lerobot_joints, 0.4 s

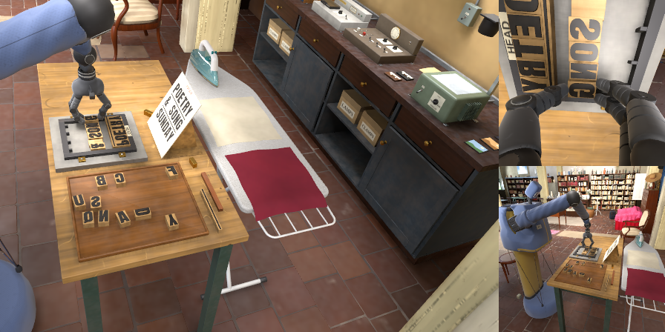R joints 114 -5 -117 104 -56 16 18, 600 229 924, 1 1 -100, -100 -2 -1, 46, tips 0 -35 176, 15 34 178, -15 34 178. Torso joints 678. Base. Camera 506 -1172 1917, 40 65 -64, 91 -38 18
{"j1.pos": 114.3, "j2.pos": -5.3, "j3.pos": -117.0, "j4.pos": 104.4, "j5.pos": -55.9, "j6.pos": 15.9, "j7.pos": 17.8, "grip.pos": 30, "thumb_x.pos": 0.0, "thumb_y.pos": -34.7, "thumb_z.pos": 176.4, "index_x.pos": 15.2, "index_y.pos": 33.8, "index_z.pos": 177.7, "middle_x.pos": -15.2, "middle_y.pos": 33.9, "middle_z.pos": 177.8, "t1.pos": 678.0, "forward.pos": 0.0, "left.pos": 0.0, "turn_left.pos": 0.0}

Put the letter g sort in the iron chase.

{"j1.pos": 113.7, "j2.pos": -5.6, "j3.pos": -117.3, "j4.pos": 104.1, "j5.pos": -55.9, "j6.pos": 15.5, "j7.pos": 17.7, "grip.pos": 21, "thumb_x.pos": 0.0, "thumb_y.pos": -25.4, "thumb_z.pos": 173.7, "index_x.pos": 15.2, "index_y.pos": 27.1, "index_z.pos": 176.3, "middle_x.pos": -15.2, "middle_y.pos": 27.3, "middle_z.pos": 176.7, "t1.pos": 677.9, "forward.pos": 0.0, "left.pos": -0.1, "turn_left.pos": 0.0}
